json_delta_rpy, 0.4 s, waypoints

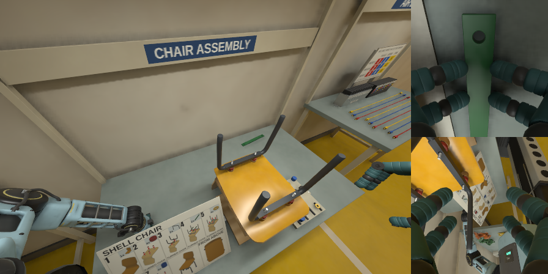R 272 -343 1219, -7 45 -89, -99 -16 0, 55, tips 18 -36 131, 19 36 131, -19 36 131, -19 -36 131. L 271 304 693, -1 0 -100, 89 46 0, 18, tips 19 17 108, 19 -18 109, -19 -18 109, -19 17 108. Base. Camera 134 6 1504, 72 6 -69, 8 -100 0

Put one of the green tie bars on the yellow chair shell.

{"right": {"position": {"x": -0.1, "y": -0.2, "z": 0.0}, "index": {"index_x": 0.0, "index_y": 0.3, "index_z": 0.0}, "middle": {"middle_x": 0.0, "middle_y": 0.2, "middle_z": 0.0}, "ring": {"ring_x": 0.0, "ring_y": -0.3, "ring_z": 0.0}}, "left": {"position": {"x": 0.1, "y": 0.0, "z": 0.2}, "rotation": {"roll": 0.0, "pitch": 0.0, "yaw": 0.1}, "grip": 0.00, "thumb": {"thumb_x": 0.0, "thumb_y": -13.2, "thumb_z": -10.1}, "index": {"index_x": 0.0, "index_y": 19.8, "index_z": -15.0}, "middle": {"middle_x": 0.0, "middle_y": 19.7, "middle_z": -15.1}, "ring": {"ring_x": 0.0, "ring_y": -18.4, "ring_z": -14.6}}, "base": {"forward": 0.1, "left": 0.1, "turn_left": 0.0}}
